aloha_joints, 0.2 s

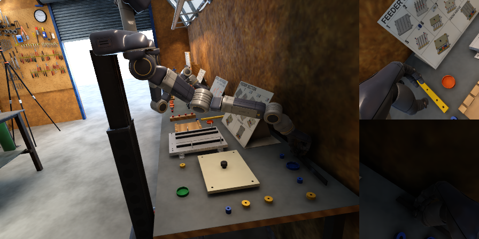R joints -9 52 60 39 -25 -43 -34, 685 -285 20, 0 -1 -100, 100 -3 0, 0, tips 15 41 124, 23 55 125, 6 54 126, -10 40 60, -21 40 54. L joints 79 16 -43 110 40 -95 -43, 399 348 143, 0 0 -100, -94 35 0, 31, tips 15 -23 125, 24 -69 125, 6 -70 126, -10 -41 66, -22 -39 60. Torso joints 714. Base. Camera 190 -1044 519, 1 94 -33, 99 -6 -14
[1.376, 0.271, -0.749, 1.912, 0.704, -1.651, -0.742, 0.33, 0.015, -0.023, 0.125, 0.024, -0.069, 0.125, 0.006, -0.070, 0.126, -0.010, -0.041, 0.066, -0.022, -0.039, 0.060, -0.151, 0.913, 1.044, 0.674, -0.431, -0.756, -0.589, 0.00, 0.015, 0.041, 0.124, 0.023, 0.055, 0.125, 0.006, 0.054, 0.126, -0.010, 0.040, 0.060, -0.021, 0.040, 0.054, 0.714, 0.000, 0.000, 0.000]

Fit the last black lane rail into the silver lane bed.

[1.376, 0.271, -0.749, 1.912, 0.704, -1.651, -0.742, 0.33, 0.015, -0.023, 0.125, 0.024, -0.069, 0.125, 0.006, -0.070, 0.126, -0.010, -0.041, 0.066, -0.021, -0.040, 0.059, -0.165, 0.913, 1.043, 0.705, -0.425, -0.782, -0.594, 0.00, 0.016, 0.057, 0.118, 0.022, 0.048, 0.122, 0.005, 0.045, 0.122, -0.010, 0.040, 0.059, -0.021, 0.040, 0.053, 0.714, 0.000, 0.000, 0.000]
